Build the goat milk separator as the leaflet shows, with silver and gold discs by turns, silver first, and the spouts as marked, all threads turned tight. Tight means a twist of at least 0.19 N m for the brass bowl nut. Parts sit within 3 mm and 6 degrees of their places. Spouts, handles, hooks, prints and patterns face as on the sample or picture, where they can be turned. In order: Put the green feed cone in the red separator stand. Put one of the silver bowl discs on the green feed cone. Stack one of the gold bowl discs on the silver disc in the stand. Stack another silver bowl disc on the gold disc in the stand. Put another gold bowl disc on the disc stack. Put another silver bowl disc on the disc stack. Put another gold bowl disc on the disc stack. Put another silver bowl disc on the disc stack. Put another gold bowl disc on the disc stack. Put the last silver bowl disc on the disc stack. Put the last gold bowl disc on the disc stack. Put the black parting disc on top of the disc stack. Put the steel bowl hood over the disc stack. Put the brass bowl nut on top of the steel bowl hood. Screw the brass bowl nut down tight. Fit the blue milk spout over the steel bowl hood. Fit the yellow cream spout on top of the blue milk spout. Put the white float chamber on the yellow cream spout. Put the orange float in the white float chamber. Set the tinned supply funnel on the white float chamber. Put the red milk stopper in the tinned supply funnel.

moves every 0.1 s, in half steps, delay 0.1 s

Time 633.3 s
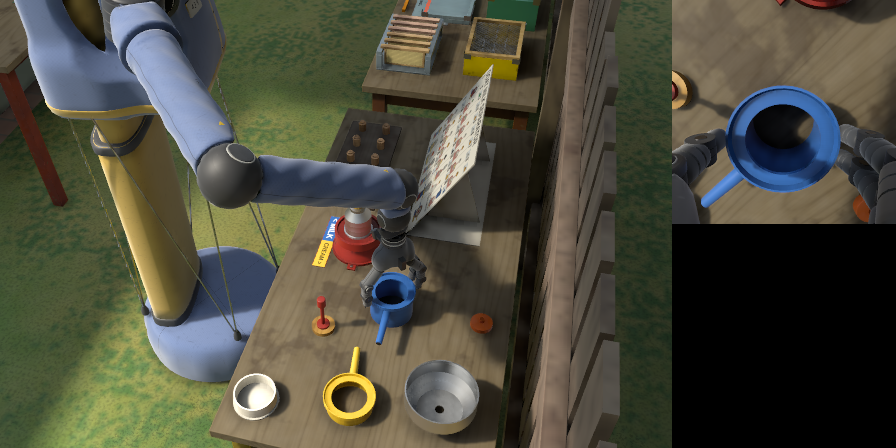C545 R525860543500600500588500548120t500425676i515567678m485568678e444718496

Rt500526501i500484501m500482501
R497498503t500527501i500482501m500481501
Rt500527500i500479500m500478500
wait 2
R498484501500492500500
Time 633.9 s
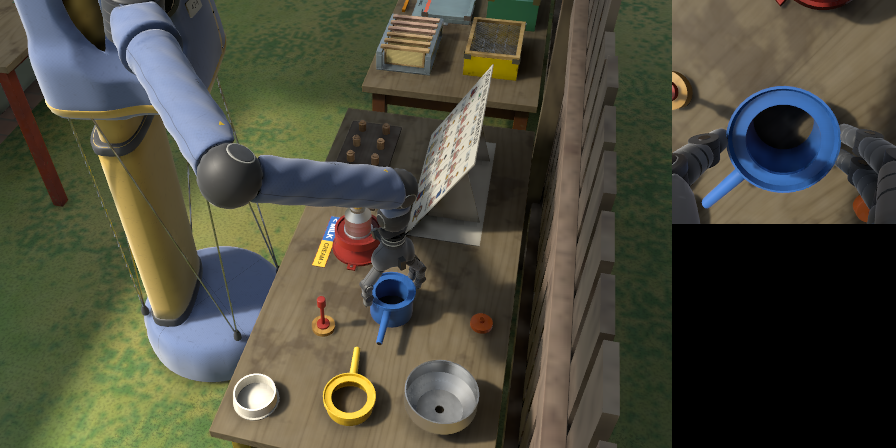C545 R524860543500600500588500548116t500429677i515567678m485567678e444718496

R498470501500482500500
R499448504498464499500
R498430508498446499500
R497414512500430500500e495458495
